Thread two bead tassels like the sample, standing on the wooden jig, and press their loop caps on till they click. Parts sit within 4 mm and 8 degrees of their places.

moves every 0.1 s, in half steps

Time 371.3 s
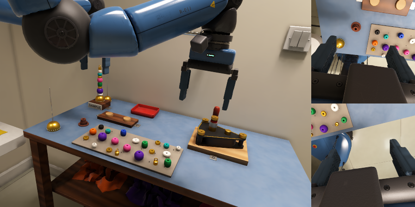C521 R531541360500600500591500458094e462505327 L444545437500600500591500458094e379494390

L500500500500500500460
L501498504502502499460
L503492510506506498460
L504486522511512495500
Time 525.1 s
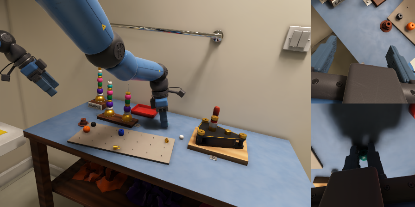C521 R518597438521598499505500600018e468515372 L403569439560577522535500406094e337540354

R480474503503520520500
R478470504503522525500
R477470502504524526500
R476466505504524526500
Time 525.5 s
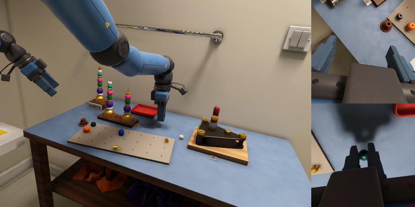C521 R513591439503600500523500597018e471513372 L403569439560577522535500406094e337540354

R476466505507524527500
R478466504509524526500
R477468502509524526500
R477468502509524526500
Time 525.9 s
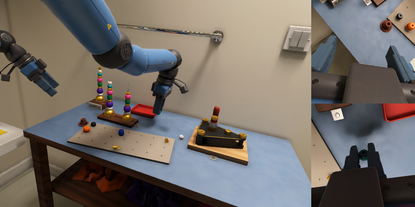C521 R508583440484598508540500591018e473514370 L403569439560577522535500406094e337540354

R478468504510524525500
R478468504513524525500
R480468503515524524500
R478468504514524522500
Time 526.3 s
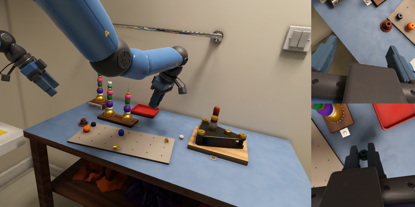C521 R503576440469593522557500582018e473518364 L403569439560577522535500406094e337540354

R478468504515524521500
R480468503518524521500
R480468503518524521500
R480468503520524520500
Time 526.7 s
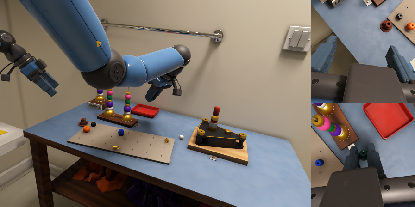C521 R498569441461583540571500570018e471524357 L403569439560577522535500406094e337540354

R478468501520524517500
R478468501520524517500
R480468503520524517500
R480468503523524515500
